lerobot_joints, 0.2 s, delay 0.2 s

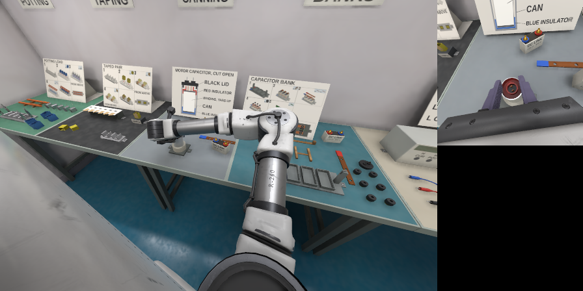R joints -5 106 -96 109 -129 76 92, 627 497 108, 66 41 -64, 53 -85 0, 35. Torso joints 587. Base. Camera 242 42 535, 64 37 -67, 50 -87 0
{"j1.pos": -5.0, "j2.pos": 105.9, "j3.pos": -96.5, "j4.pos": 109.3, "j5.pos": -128.7, "j6.pos": 75.7, "j7.pos": 92.3, "grip.pos": 32, "t1.pos": 586.9, "forward.pos": 0.0, "left.pos": 0.0, "turn_left.pos": 0.0}

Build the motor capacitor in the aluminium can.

{"j1.pos": -4.5, "j2.pos": 106.6, "j3.pos": -95.4, "j4.pos": 109.4, "j5.pos": -127.6, "j6.pos": 75.9, "j7.pos": 91.6, "grip.pos": 62, "t1.pos": 587.0, "forward.pos": 0.0, "left.pos": 0.0, "turn_left.pos": 0.0}
